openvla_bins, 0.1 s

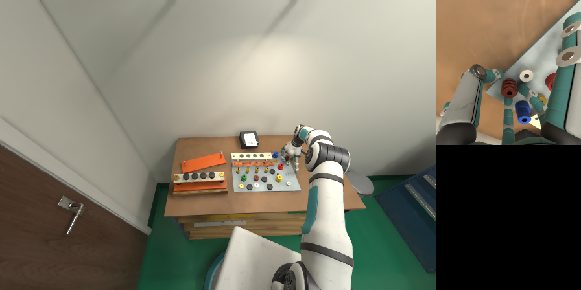R 472 89 1054, 0 65 76, -98 -13 12, 39, tips 0 -28 146, 112 -36 129, 16 22 146, -17 23 147, -112 -36 129. Base. Camera 1739, 0 -65 -76

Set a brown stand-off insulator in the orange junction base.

128 129 130 128 128 128 63 128 128 128 128 128 128 128 128 128 128 128 128 128 128 128 128 128 128
